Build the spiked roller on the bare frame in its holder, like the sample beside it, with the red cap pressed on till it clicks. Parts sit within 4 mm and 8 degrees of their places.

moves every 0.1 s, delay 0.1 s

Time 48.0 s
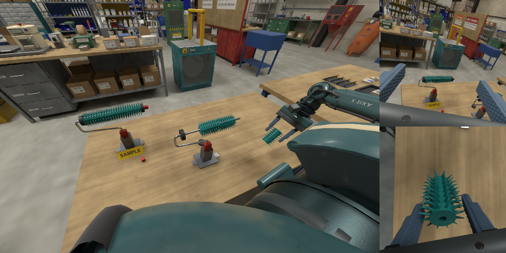C544 R589601345455588489445482582058e623537278 L403495229502507600600496498110e381564175 E471544

R481486510492501518500
R482485509492501517500
R482485509492501517500
R482485509493501517500
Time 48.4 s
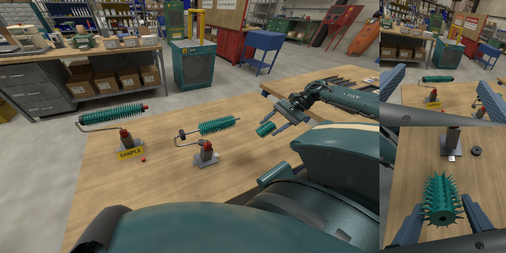C544 R581595348433572480452479585058e620538287 L403495229502507600600496498110e381564175 E471544

R482485509493501517500
R482484509492500517500
R483484510492500517500
R484485509493501516500
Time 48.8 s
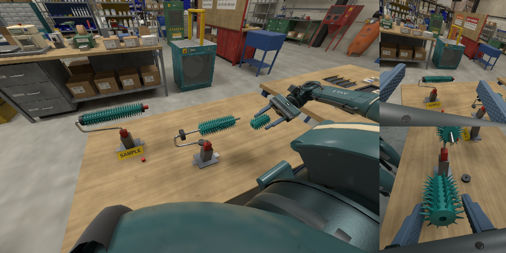C544 R574588353417550473458477588058e616538297 L403495229502507600600496498110e381564175 E471544

R487487507494501514500
R491491506496501510500
R495495503498500505500
hold
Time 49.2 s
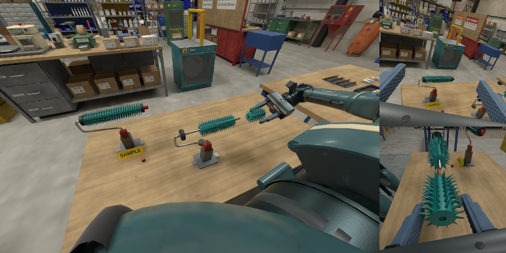C544 R569583356410532471463477590058e614538301 L403495229502507600600496498110e381564175 E471544

hold
hold
R492500497
R484500493
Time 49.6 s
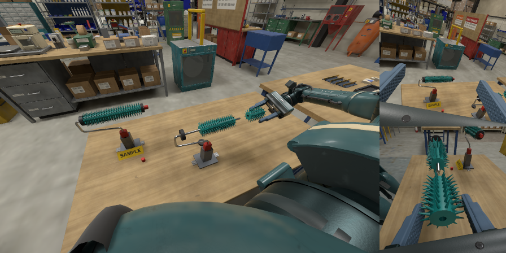C544 R567583355410532471463477590058e614538301 L403495229502507600600496498110e381564175 E471544

R482499492
R484499493
R488500495
R491500497
